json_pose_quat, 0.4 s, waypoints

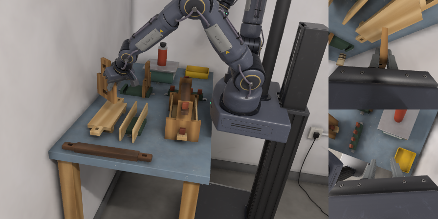R 266 -466 334, 38 22 -90, 50 -86 0, 36. L 583 201 173, 45 -32 -83, 58 81 0, 16. Base. Camera 128 1218 647, 19 -87 -46, -97 -25 7
{"right": {"position": [0.266, -0.466, 0.334], "rotation": [0.058, -0.941, -0.254, -0.217], "gripper": 0.036}, "left": {"position": [0.583, 0.201, 0.173], "rotation": [0.278, 0.291, 0.911, -0.089], "gripper": 0.016}, "base": [0.000, 0.000, 0.000]}

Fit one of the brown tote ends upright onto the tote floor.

{"left": {"position": [0.553, 0.339, 0.160], "rotation": [0.292, 0.079, 0.953, -0.024], "gripper": 0.000}}
